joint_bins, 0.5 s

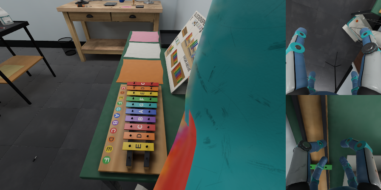R joints -31 97 -62 109 -8 -11 110, -24 -573 62, 0 -1 -100, 95 -30 1, 43, tips 0 -28 123, 28 0 123, 0 28 123, -28 0 123. L joints 84 58 -51 88 -83 112 -40, 484 271 509, 0 -1 -100, 0 -100 1, 126, tips 0 73 123, 73 0 123, 0 -73 123, -73 0 123. Torso joints 647. Base. Head -60 45. Camera 116 -70 424, 35 -61 -71, -87 -50 0

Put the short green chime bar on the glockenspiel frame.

173 119 91 64 139 181 121 88 128 128 128 128 128 128 128 128 128 128 128 128 128 128 128 129 128 128 128 255 128 128 128 128 128 128 128 128 128 128 128 128 128 128 128 128 128 128
